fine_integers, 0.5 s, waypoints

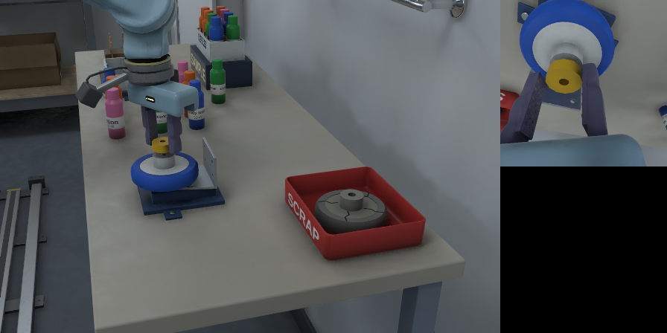R 470 -1 96, 1 0 -100, -56 83 -1, 38. Camera 387 -813 435, 24 87 -43, 96 -27 0
46974,-114,9641,-9227,29970,-59,3797

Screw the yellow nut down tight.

46177,-1609,9663,-22122,22287,-23,3797
